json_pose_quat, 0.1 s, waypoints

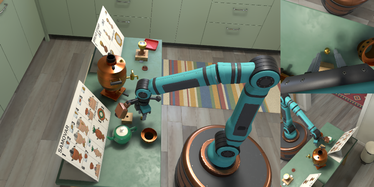R 591 -23 39, 0 1 -100, -50 86 0, 42. Base. Camera 550 828 1194, 5 -66 -75, -99 -11 4
{"arm": {"position": [0.591, -0.023, 0.039], "rotation": [0.001, -0.261, 0.965, 0.003], "gripper": 0.042}, "base": [0.000, 0.000, 0.000]}

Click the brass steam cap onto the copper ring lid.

{"arm": {"position": [0.592, -0.026, 0.018], "rotation": [0.000, -0.264, 0.965, 0.002]}}
